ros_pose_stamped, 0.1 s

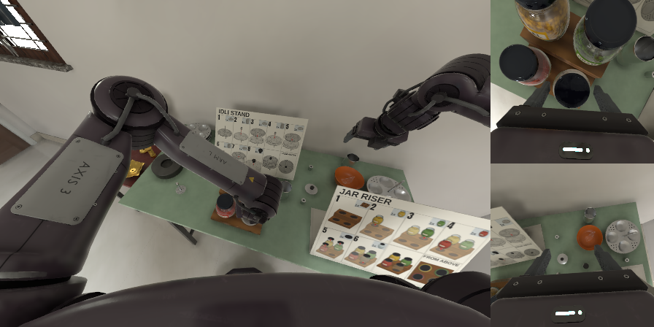R 509 -420 1093, 43 -19 -88, -40 -92 0, 86. L 377 -41 890, 37 2 -93, 4 -100 0, 86. Base. Head -3 52. Camera 131 -7 1484, 62 -3 -78, -5 -100 0
right_pose: {position: {x: 0.5087, y: -0.4198, z: 1.0932}, orientation: {x: 0.950, y: -0.197, z: 0.238, w: 0.049}}
right_gripper: {position: 0.0862}
left_pose: {position: {x: 0.3769, y: -0.0411, z: 0.8897}, orientation: {x: -0.982, y: -0.022, z: -0.187, w: 0.005}}
left_gripper: {position: 0.0860}
base: {forward: 0.0000, left: 0.0000, turn_left: 0.000}
head: {pan: -0.049, tilt: 0.899}

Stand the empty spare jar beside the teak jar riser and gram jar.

right_pose: {position: {x: 0.5092, y: -0.4201, z: 1.0929}, orientation: {x: 0.950, y: -0.197, z: 0.238, w: 0.048}}
right_gripper: {position: 0.1100}
left_pose: {position: {x: 0.3804, y: -0.0337, z: 0.9150}, orientation: {x: -0.982, y: -0.014, z: -0.190, w: -0.001}}
base: {forward: -0.0002, left: -0.0001, turn_left: 0.000}
